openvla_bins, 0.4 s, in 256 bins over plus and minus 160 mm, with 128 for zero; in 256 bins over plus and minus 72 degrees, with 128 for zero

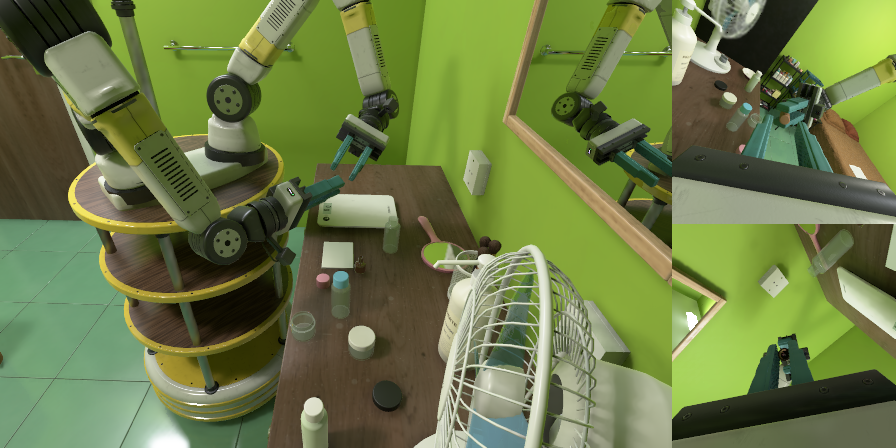R -3 -76 744, 73 -39 57, -35 50 79, 15. L 19 -118 782, -37 70 -61, -86 -50 -5, 34. Camera 573, 1 -83 -56

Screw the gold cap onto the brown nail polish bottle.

128 128 129 128 128 128 23 127 128 128 128 128 128 78
